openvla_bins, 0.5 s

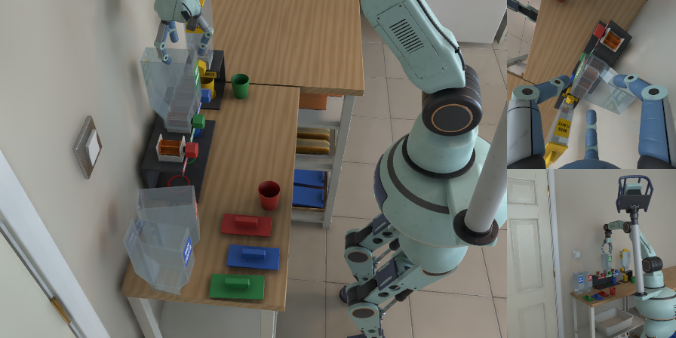R -161 -269 1115, -3 65 76, -100 -8 3, 73, tips 0 -44 147, 39 22 146, -39 22 146. Base. Camera 1878, -1 -64 -76

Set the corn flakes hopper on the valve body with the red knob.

127 185 77 128 123 120 132 128 128 128 128 128 128 128 128 128 128 128 128
